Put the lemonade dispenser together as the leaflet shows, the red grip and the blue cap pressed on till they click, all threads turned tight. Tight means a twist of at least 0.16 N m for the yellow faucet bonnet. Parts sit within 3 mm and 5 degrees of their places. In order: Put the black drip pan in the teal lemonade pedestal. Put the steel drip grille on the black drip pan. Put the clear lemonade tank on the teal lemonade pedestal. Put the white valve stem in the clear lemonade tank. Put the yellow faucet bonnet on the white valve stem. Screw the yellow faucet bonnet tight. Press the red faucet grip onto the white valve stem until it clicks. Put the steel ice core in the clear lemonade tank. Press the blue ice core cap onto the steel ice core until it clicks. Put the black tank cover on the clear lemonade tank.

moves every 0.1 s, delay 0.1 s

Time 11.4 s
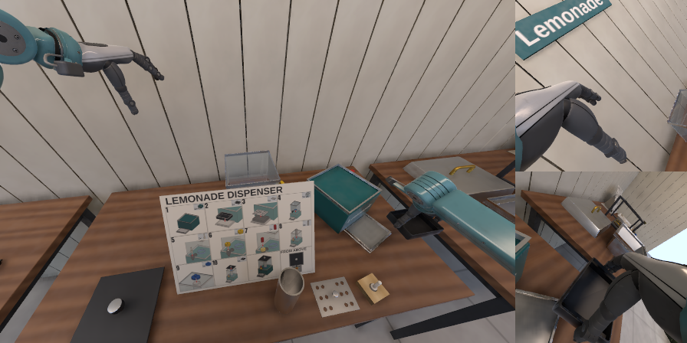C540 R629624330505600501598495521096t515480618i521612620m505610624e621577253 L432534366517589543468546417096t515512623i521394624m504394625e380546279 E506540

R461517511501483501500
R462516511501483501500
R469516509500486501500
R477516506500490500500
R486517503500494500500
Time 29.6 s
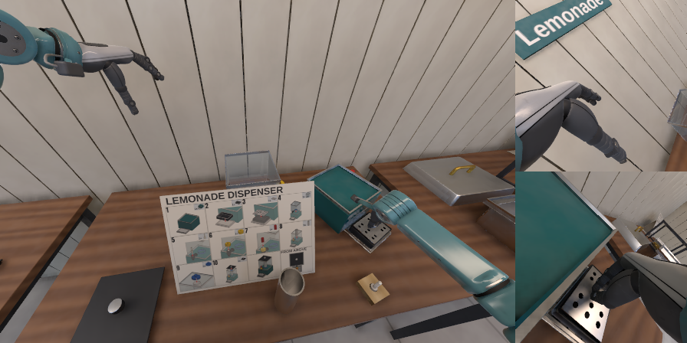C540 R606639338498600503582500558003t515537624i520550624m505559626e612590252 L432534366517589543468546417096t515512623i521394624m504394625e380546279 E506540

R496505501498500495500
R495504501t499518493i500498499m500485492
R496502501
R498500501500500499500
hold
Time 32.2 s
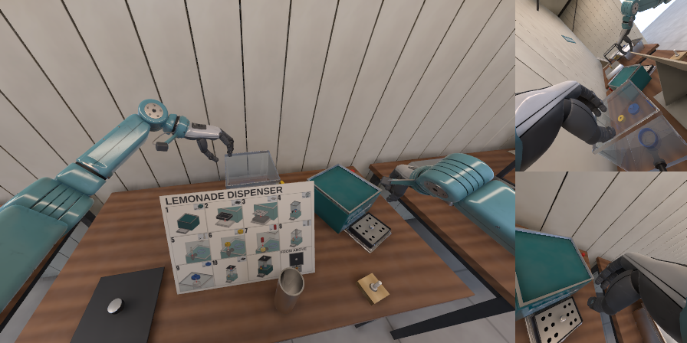C540 R603596338508599514543483589029t515525624i521568625m504569625e624574249 L473587369532594509409533475034t515478624i521429625m504429625e407566298 E506540

R498454499504482499500 L501512500
R498453499504482500500 L500504501
R498454499504482500500e509479495
R498454499505482500500
R498454500505482500500
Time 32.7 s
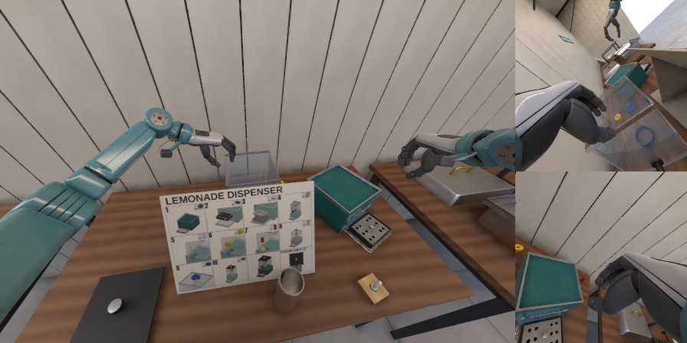C540 R601571338503597524511476596029t515525624i521568625m504569625e629564246 L473591369532594508409533476035t515478624i521428625m504428625e409568298 E506540

R498456500504483501500
R499464500503486501500
R499474500503489500500
R499486500
hold
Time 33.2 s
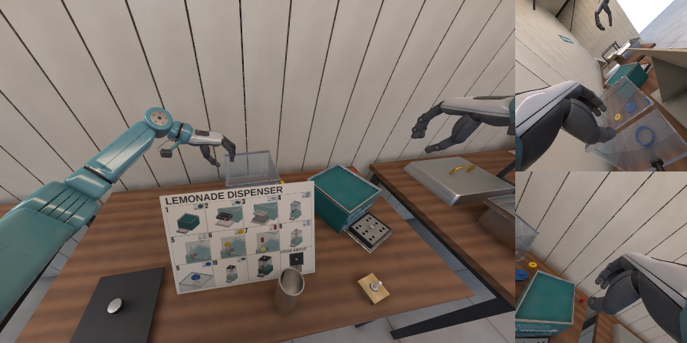C540 R600552338496595530487469594029t515525624i521568625m504569625e630557248 L473591369532594508409533476035t515478624i521428625m504428625e409568298 E506540

hold
hold
hold
L500512499500501500500e499501499
L500523500
L500529500
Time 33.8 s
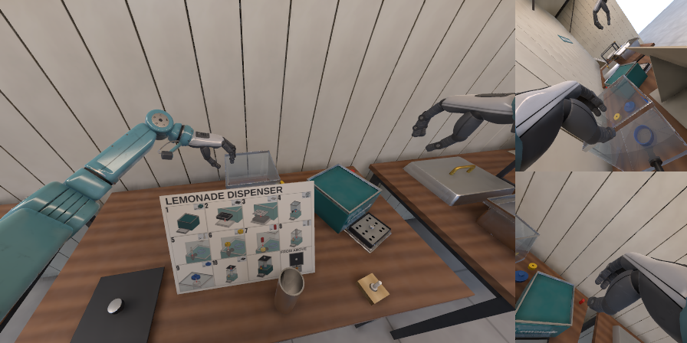C540 R600552338496595530487469594029t515525624i521568625m504569625e630557248 L473594369532595508408533477035t515478624i521428625m504428625e409568298 E506540

L501529500
L500528500
L500525500
L500522500
L500517500
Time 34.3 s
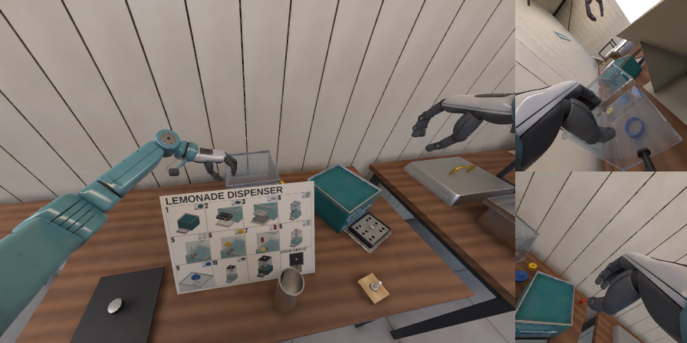C540 R600552338496595530487469594029t515525624i521568625m504569625e630557248 L473609369532594508408533477035t515478624i521428625m504428625e410574296 E506540

L500510500
hold
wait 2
Lt500494500i500505500m500505500
hold
Li500506500m500505500
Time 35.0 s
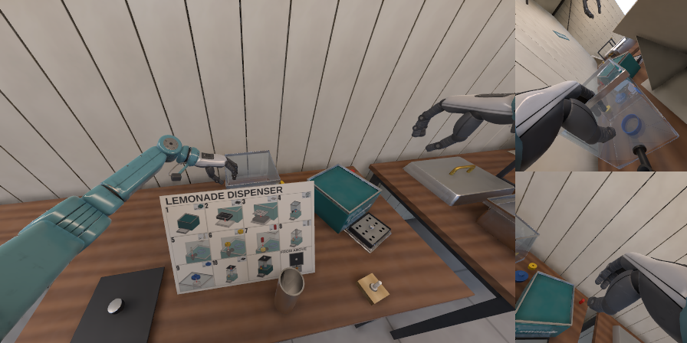C540 R600552338496595530487469594029t515525624i521568625m504569625e630557248 L473612369532594508408533477033t515477624i521429626m504429625e412576296 E506540

Lt500495500i500506500m500505500
Lt500496500i500506500m500505500
Lt500496500i500506500m500505500
Lt500496500i500506500m500505500
Lt500495500i500506500m500505500
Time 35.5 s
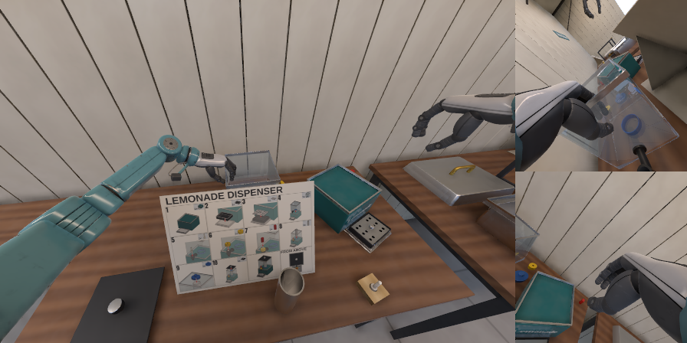C540 R600552338496595530487469594029t515525624i521568625m504569625e630557248 L473612369532594508408533477016t515469625i521439626m504437625e412576296 E506540

Lt500495500i500506500m500505500
Lt500495500i500506500m500505500
Lt500495500i500505500m500505500
Lt500495500i500501499m500505500
Lt501492497i499508497m500502499
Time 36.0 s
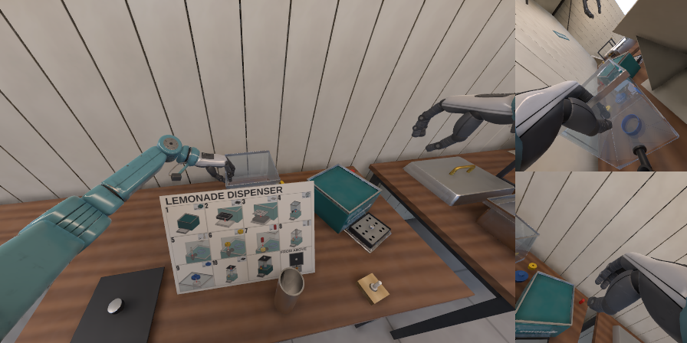C540 R600552338496595530487469594029t515525624i521568625m504569625e630557248 L474612369532595508408533477003t515464625i521446627m504445625e411576296 E506540

Lt503475489i498520491m500506496
L500497500t506460478i498526486m501510493
L500491500t507455473i497526484m501511493
L500481500i497524485m500510494
L500471500501498498500t507457474
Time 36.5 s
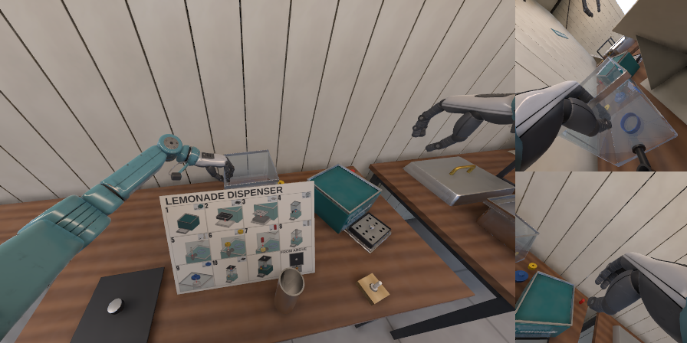C540 R600552338496595530487469594029t515525624i521568625m504569625e630557248 L473612368530595507408531476000t515463624i521452625m506449624e411576296 E506540

L500463499501496498500t507459475i497524486
L499459498501493498500
L499453498501490498500t510458475i497522487m504513492e482484497
L499450497500486497500e480481496
L500445497500483497500e481478496
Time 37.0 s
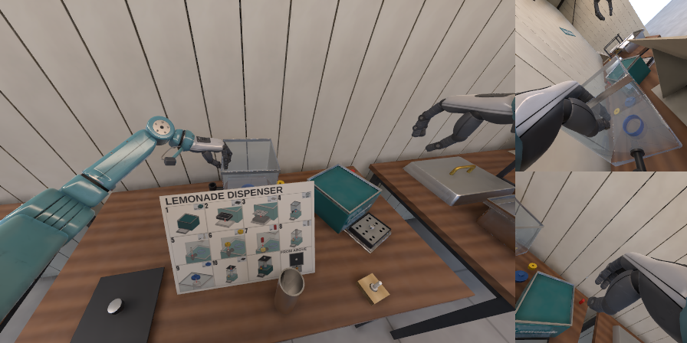C540 R600552338496595530487469594029t515525624i521568625m504569625e630557248 L473594368529595511411531468000t512462624i521452624m503447624e405569295 E506540

L500444496500482498500
L502444494500482498500t510459475m498515491
L506445492500482498500
L510446491501481498500
L514447489501481497500t513459476i497520489m499518490
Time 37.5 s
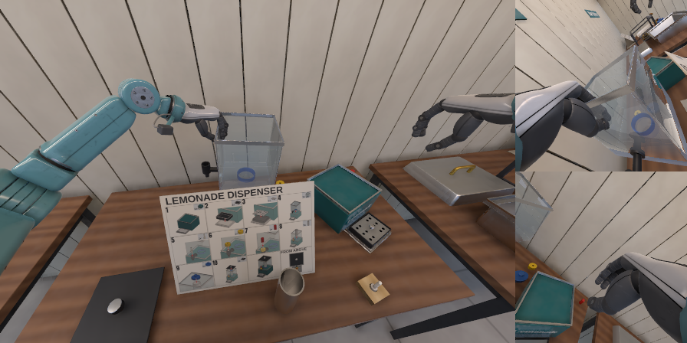C540 R600552338496595530487469594029t515525624i521568625m504569625e630557248 L474566366524595520425531441000t511461623i521454624m506444625e399557295 E506540

L519450486500481497500
L523452483500481498500
L523455482501481498500t513459475i497521488
L519458482501481498500
L511464482501482498500
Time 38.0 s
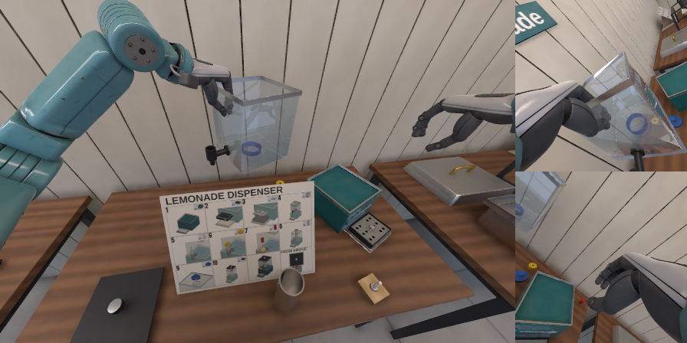C540 R600552338496595530487469594029t515525624i521568625m504569625e630557248 L483541359516595527450532420000t512462624i521452624m505446625e407543301 E506540

L501470481501482498500
L490476482501481499500e505477499
R500499499 L480481483501481499500e498481496
L473487484501482499500t514458474e490486493
L468492485501484499500e481489489
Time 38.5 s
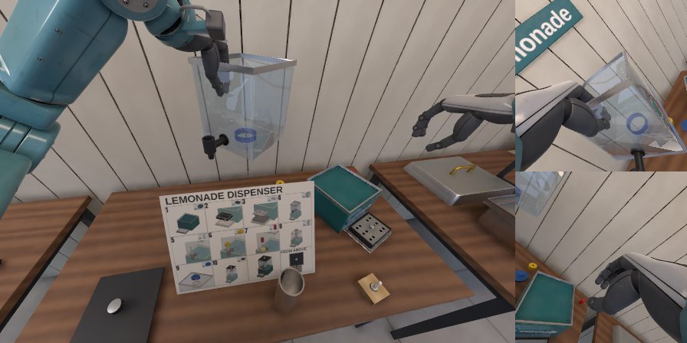C540 R600552338496595530487469594029t515525624i521568625m504569625e630557248 L481527350506595531480531407000t512462624i521452624m505446625e413530303 E506540

Re500499500 L468496488501487499500e477487485
L471497490502489500500e478486484
L478498492502491500500e482488486
L485498494501494500500e488492490
L491498496501496499500e493496494
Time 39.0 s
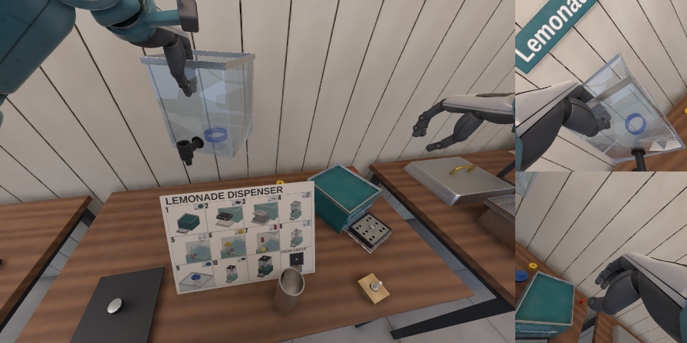C540 R600552338496595530487469594029t515525624i521568625m504569625e631557248 L466526344499595532502532405000t513462624i521452625m505447624e403524296 E506540

L496498498e496499497
Le500498499
hold
L501498499503500500500
L500498499
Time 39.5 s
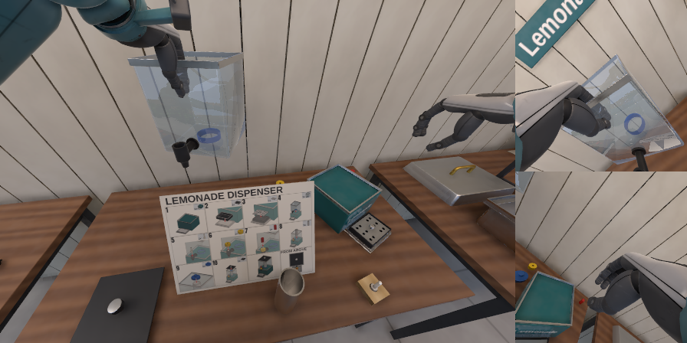C540 R600552338496595530487469594029t515525624i521568625m504569625e630557248 L464526343499595531506531405000t514462624i521452625m505447624e402522295 E506540

Lt514458474
hold
hold
hold
L501497499
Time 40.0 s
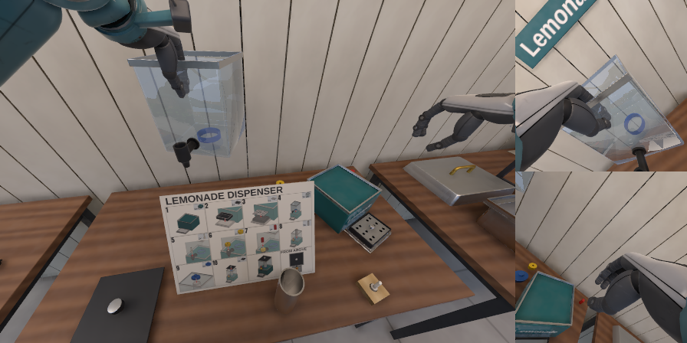C540 R600552338496595530487469594029t515525624i521568625m504569625e630557248 L464526343499595532506532405000t514462624i521452625m505447624e401522295 E506540

L501497499503500500500
hold
L500497499
hold
hold
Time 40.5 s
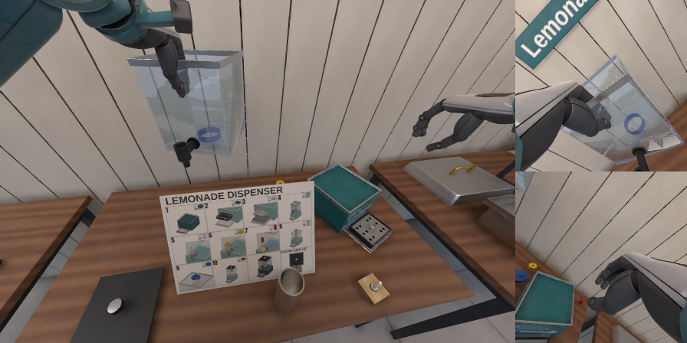C540 R600552338496595530487469594029t515525624i521568625m504569625e630557248 L464526343498594533506533406000t514462624i521452625m505447624e401522295 E506540

B499496500
B498489500
B497481500
B496474500
B494466500
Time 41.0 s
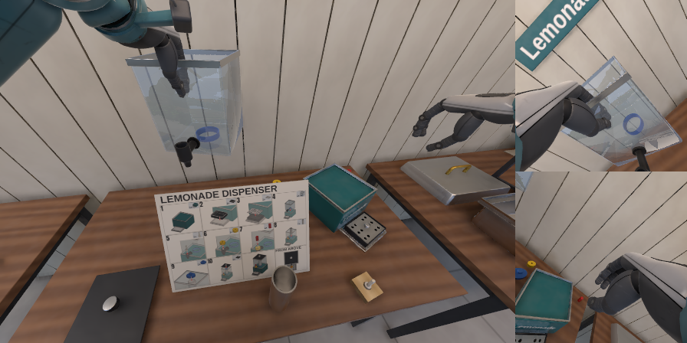C540 R600552338496595530487470594029t515525624i521568625m504569625e629557248 L464526343499594533506533406000t515462624i521451625m505448624e400522295 E506540

B493460500
B492454500
B491448500
B490443500
Lt514458473m501515490 B490439500
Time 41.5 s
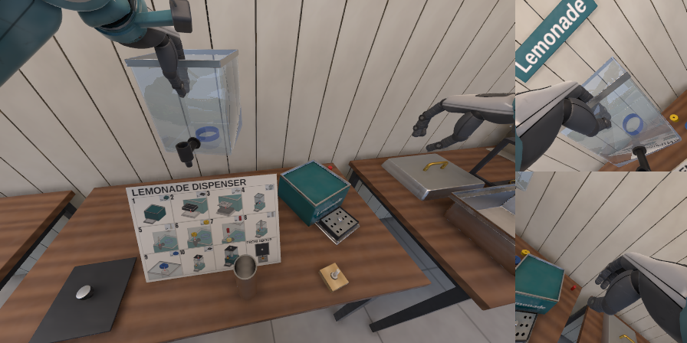C540 R600552338496595530487470594029t515525624i521568625m504569625e628557249 L464526343499594533506533406000t515462624i521451625m505448624e399522296 E506540

B489435500
B489433500
Lm502514491 B488431500
B488430500
B488430500
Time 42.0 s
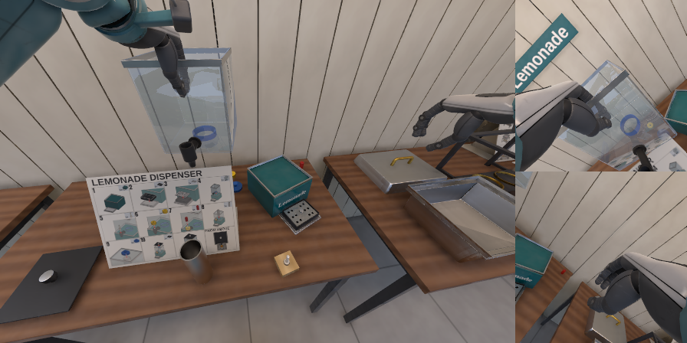C540 R600552338496595530487470594029t515525624i521568625m504569625e627557249 L464526343499594533506533406000t516462624i521451625m503449623e398522296 E506540

Lm502512493 B489431499
B489433499
L500498499502500501500 B489435500
Lm501512491 B489438500
L499497499 B490443500
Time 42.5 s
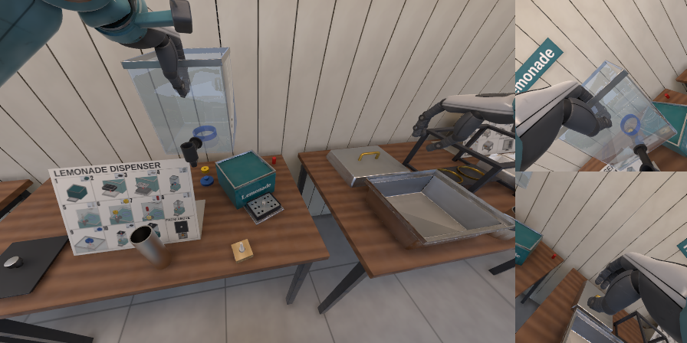C540 R600552338496595530487469594029t515525624i521568625m504569625e627557249 L464526343498594533506533406000t517462624i521450625m504449624e398522296 E506540

B491448500
B492453500
B493459500
B495465500
B496472500
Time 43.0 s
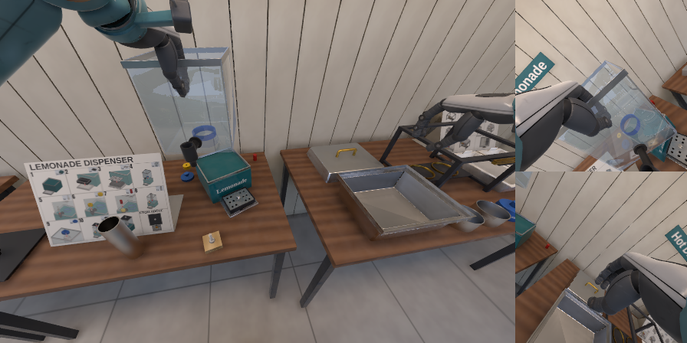C540 R600552338496595530487469594029t515525624i521568625m504569625e628557248 L464526343498594533505533406000t517462624i521450625m505449623e399522295 E506540

B497480500
B498488500
Lt511458474m500513492
hold
R499500500
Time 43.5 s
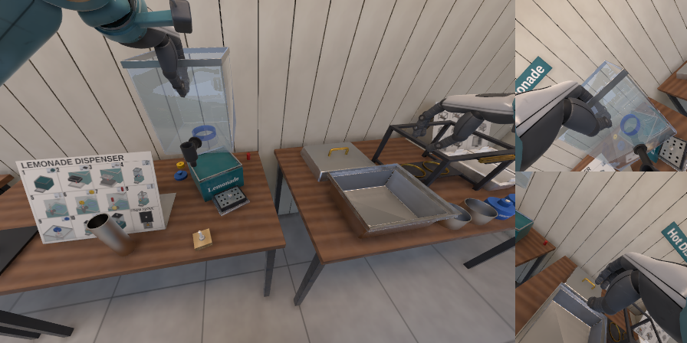C540 R600552338496595530487469594029t515525624i521568625m504569625e630557248 L464526343498594533505533406000t517462624i521450625m505449623e401522295 E506540

hold
hold
hold
hold
L500502504502498500500e501497499
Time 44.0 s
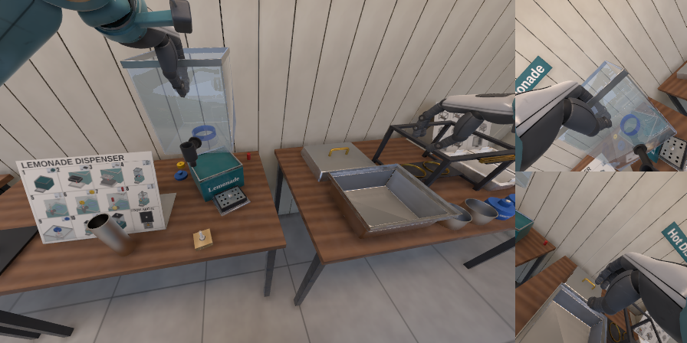C540 R600552338496595530487469594029t515525624i521568625m504569625e630557248 L464526343498594533506533406000t517462624i521450625m505449623e401522295 E506540

L501507509502496500500e501496499
L501512515502494500500e502499501
L501516520502493500500e506503505
L500522525502491500500
L500526530502489500500
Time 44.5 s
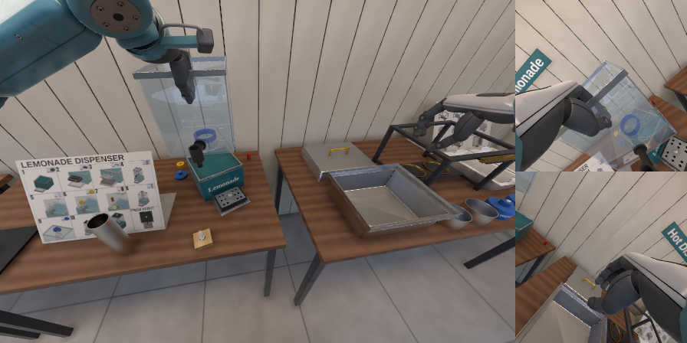C540 R600552338496595530487469594029t515525624i521568625m504569625e630557248 L464533351495595532515532406000t517462624i521450625m505449623e403522296 E506540

L501531535502487500500
L502533538502486501500
L502534539502486501500
L501533538503486500500e525512513
L501532537503487500500
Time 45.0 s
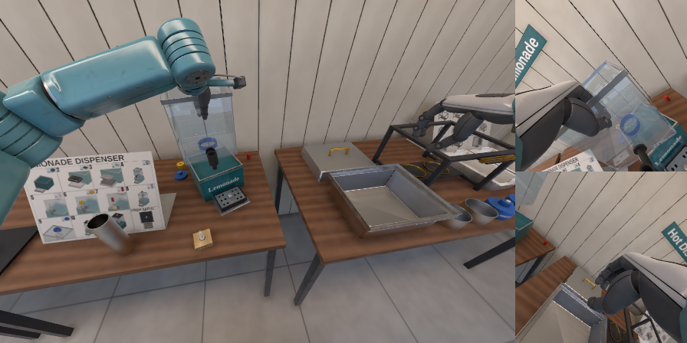C540 R600552338496595530487469594029t515525624i521568625m504569625e630557248 L464551370488595529537532412000t517462624i521450625m505449623e413530303 E506540

L501530536503487501500
L501527531502489501500
L501523525502491501500
L501519518502493501500
L501517511502495501500
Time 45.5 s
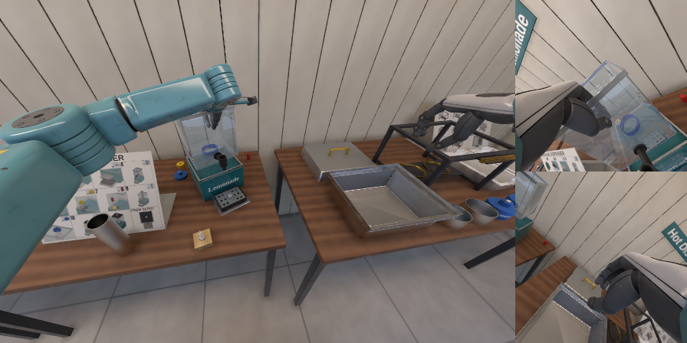C540 R600552338496595530487469594029t515525624i521568625m504569625e630557248 L464567386482595526554532422000t517462624i521450625m505449623e427537308 E506540

L501513506t510458474
L500510502
L500504500
hold
hold
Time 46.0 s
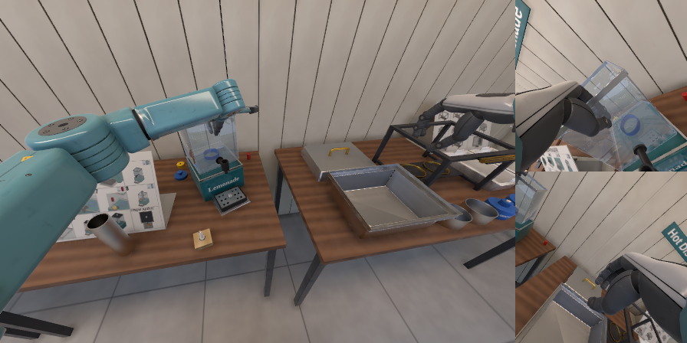C540 R600552338496595530487469594029t515525624i521568625m504569625e631557248 L464573389482595526556532423000t516462624i521450625m505449623e431541309 E506540

L501497499502500502500
hold
hold
L501503499501502501500
L501509500500504502500e497501500
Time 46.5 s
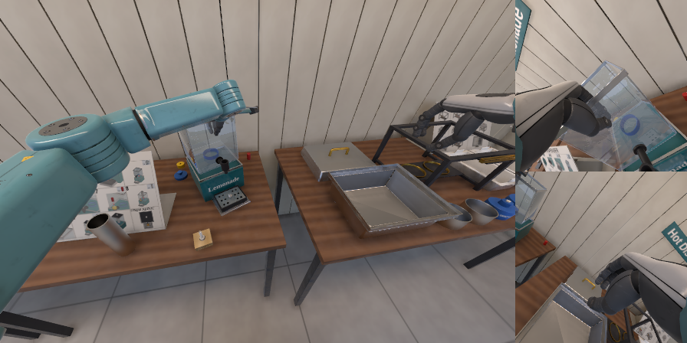C540 R600552338496595530487469594029t515525624i521568625m504569625e630557248 L464573389481595526556532423000t516462624i521450625m505449623e432541309 E506540

L501511500500504502500
L501508500
L501507500501501501500
L500507500
L500506499
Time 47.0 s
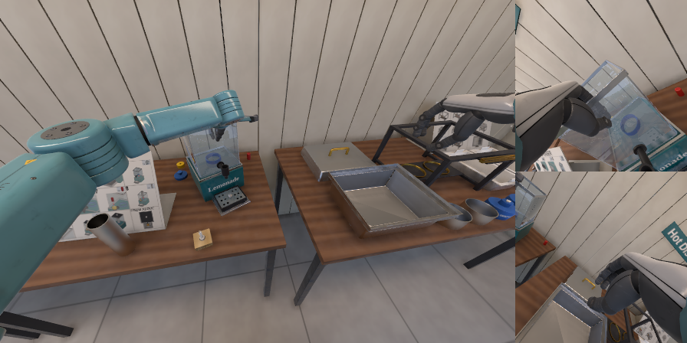C540 R600552338496595530487469594029t515525624i521568625m504569625e630557248 L465579389482595525552531420000t516462624i521450625m505449624e430543309 E506540

L500505499
hold
hold
hold
L500499500500500500500t505477490i498512494m500507496
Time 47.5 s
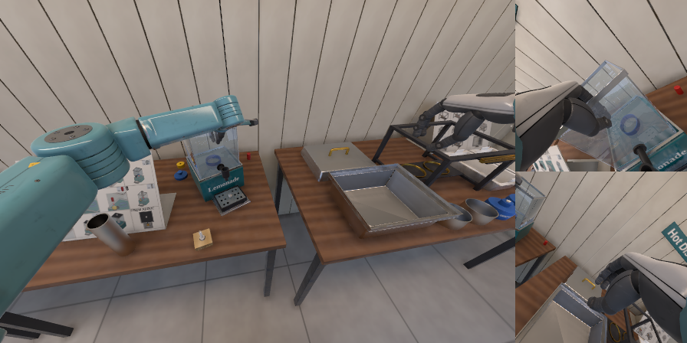C540 R600552338496595530487469594029t515525624i521568625m504569625e630557248 L465582389482595525552531420000t516462624i521450625m505449624e430544309 E506540

Lt501500500i500501500m500501500
Lt500501500i501499500m500499500
L501499499t501501500i501499500m500498500
L501499499t501500499i500498499m500498499
Lt501501500i500497500m500497500
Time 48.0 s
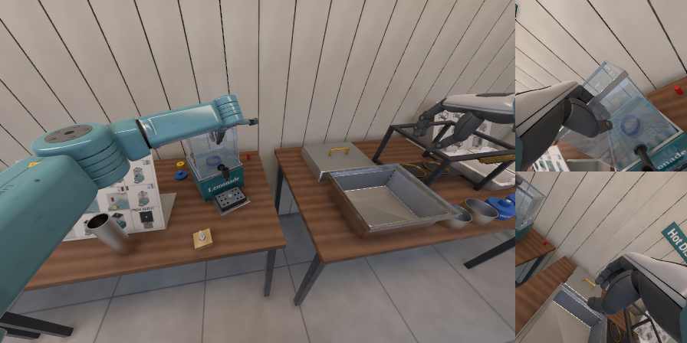C540 R600552338496595530487469594029t515525624i521568625m504569625e630557248 L465582389482595525552531420002t516465624i522448626m504447624e430544309 E506540

Lt500507500i500487500m500491501
Lt499512500i500483500m500485501
Lt499512500i500484500m500485501
hold
hold
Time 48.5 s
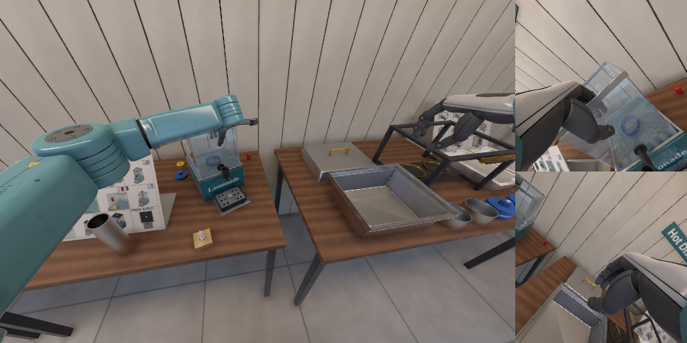C540 R600552338496595530487469594029t515525624i521568625m504569625e630557248 L465581389482595525552531420031t515476624i521430625m504431625e430544309 E506540

hold
hold
hold
L500493500
L500482500
L501472500
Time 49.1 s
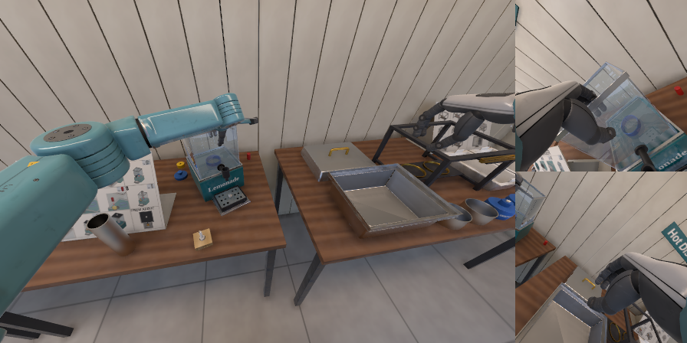C540 R600552338496595530487469594029t515525624i521568625m504569625e630557248 L465580389482595525552531420035t515479624i522428625m504429625e430544309 E506540

L502467499500501500500
L506466498500503500500e502480499
L513467496499506499500
L523471492497510499500
L534478487496514498500
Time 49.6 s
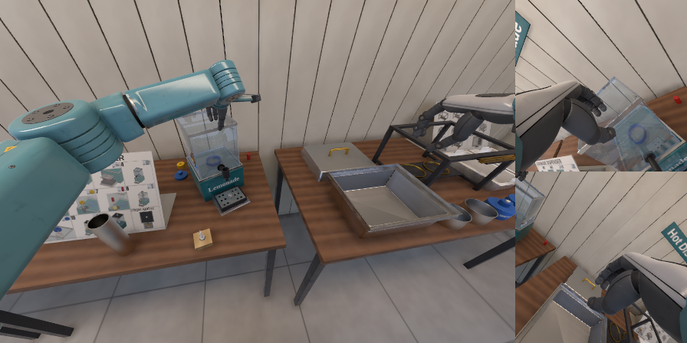C540 R600552338496595530487469594029t515525624i521568625m504569625e630557248 L469563388484596525547530417035t515479624i522428625m504429625e431535309 E506540

L534488476496516498500
L525502463497516498500
L513513454497513499500e473506496
L505520450497511499500e469508494
L500524449496510499500
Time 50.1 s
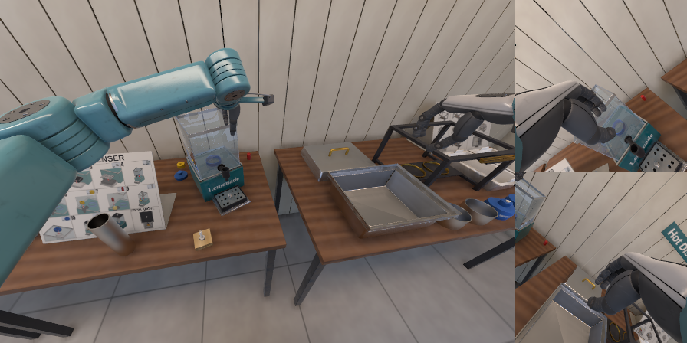C540 R600552338496595530487469594029t515525624i521568625m504569625e631557248 L482562371493597523524524406035t515479624i522428625m504428625e426534308 E506540

L497528450496511499500
L492531454496512500500
L487535459495514500500
L482539465494516500500e461517481
L478542472494518501500e456516475
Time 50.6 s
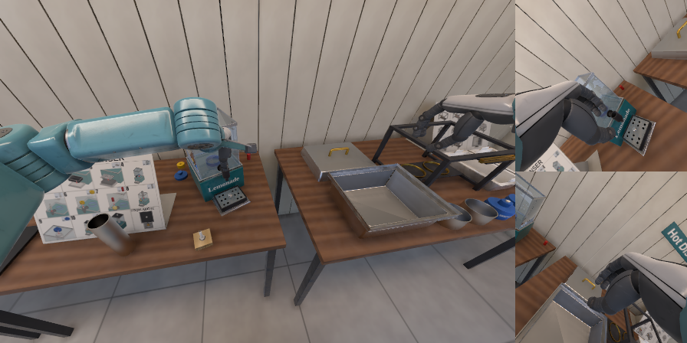C540 R600552338496595530487469594029t515525624i521568625m504569625e630557248 L478578347498598518502518402035t515479624i522428625m504428625e410542303 E506540

L476542478495519501500
L474542482495519501500
L473542484494518501500
L474541485494518501500
L474540484495519500500
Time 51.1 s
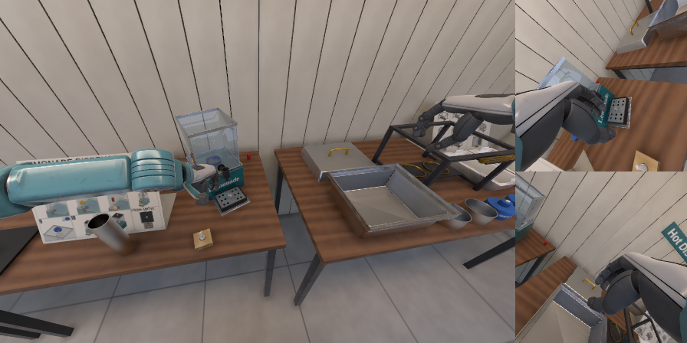C540 R600552338496595530487469594029t515525624i521568625m504569625e631557248 L465600336500600508468508405035t515479624i522428625m504428625e389551288 E506540

L474540484495519500500
L477538486496516501500
L482534490497513501500
L488530493497508500500
L494526496498504500500
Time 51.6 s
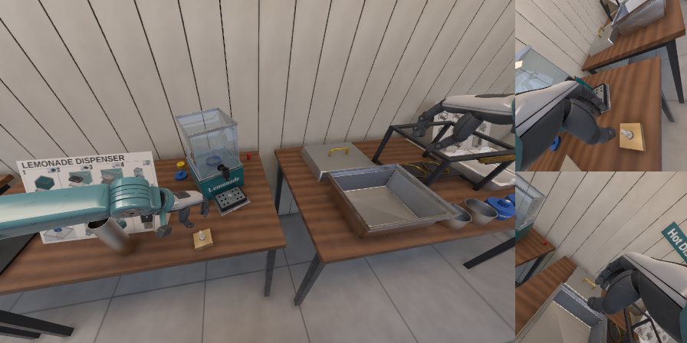C540 R600552338496595530487469594029t515525624i521568625m504569625e630557248 L454620329500600501442501418035t515479624i522428625m504428625e378554274 E506540

L498518498e501502502
L500508500
hold
L500500500
hold
hold
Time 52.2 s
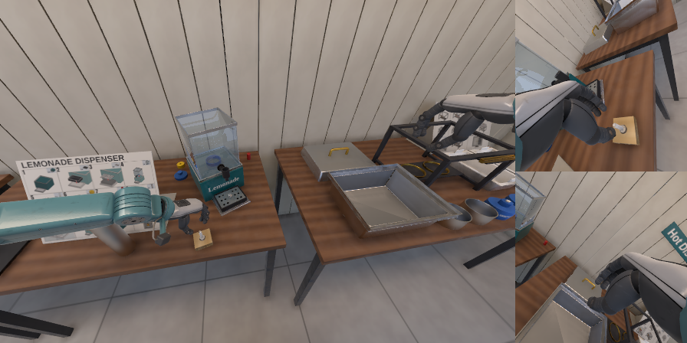C540 R600552338496595530487469594029t515525624i521568625m504569625e630557248 L453626328500600500441500419035t515479624i522428625m504428625e378555274 E506540

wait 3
L500500501
hold
L500500501
hold
hold
L500510500500501500500t500497500i500503500m500502500
L500520500t500496500m500501500
